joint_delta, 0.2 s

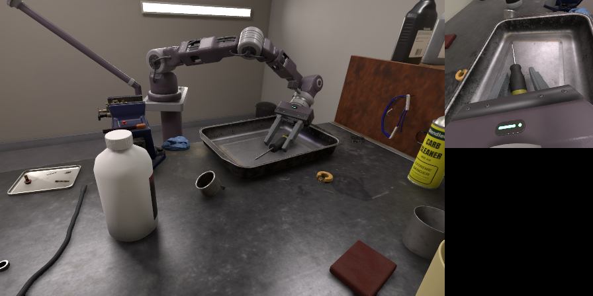R joints -61 73 40 71 -71 102 -21, 384 381 922, 57 -54 -61, -69 -72 0, 52. Camera 1059 171 1256, -89 6 -46, 5 100 3

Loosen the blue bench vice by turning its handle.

R501485502504507507493500
